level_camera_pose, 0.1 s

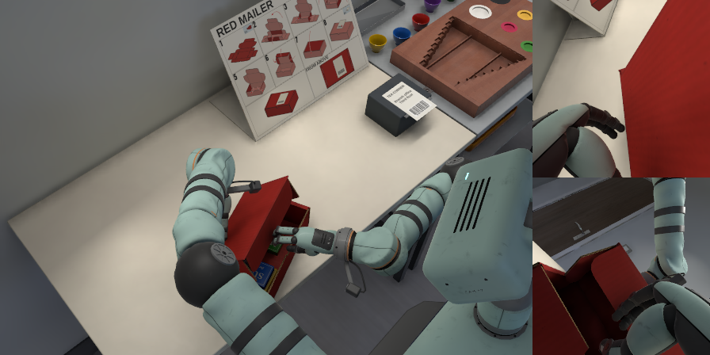R 22 1012 587, -61 73 32, -74 -66 10, 23, tips 13 21 104, 18 58 105, 3 57 105. L -101 1029 647, 9 89 -45, 18 -46 -87, 74, tips 5 8 103, 18 -79 106, 3 -80 105. Base. Camera 1116, -1 80 60, 100 1 0
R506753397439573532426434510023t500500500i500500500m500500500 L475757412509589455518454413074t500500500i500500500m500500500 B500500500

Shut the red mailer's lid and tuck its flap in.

R506755396439573531426434509026m500505501 L475758411510591460521459411061t510494502i500497499m500498500
